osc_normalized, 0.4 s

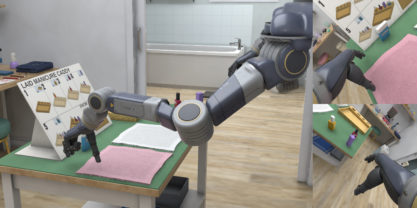R 245 -658 150, 0 0 -100, 100 0 0, 96, tips 15 -12 123, 24 105 124, 6 106 125, -10 40 66, -21 39 60. L 677 223 47, -3 -4 -100, -97 25 2, 96, tips 15 12 123, 24 -105 124, 6 -106 125, -10 -40 66, -22 -39 60. Base. Camera 112 1316 556, 27 -92 -27, -96 -28 -1

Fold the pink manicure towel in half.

[0.000, 0.000, 0.000, 0.000, 0.000, 0.000, -1.00, 0.000, 0.000, 0.000, 0.000, 0.000, 0.000, 0.000, 0.000, 0.000, 0.000, 0.000, 0.000, 0.000, 0.000, 0.000, -0.008, -0.001, 0.002, 0.000, 0.000, 0.000, -1.00, 0.000, 0.000, 0.000, 0.000, 0.000, 0.000, 0.000, 0.000, 0.000, 0.000, 0.000, 0.000, 0.000, 0.000, 0.000, 0.000, 0.000, 0.000]
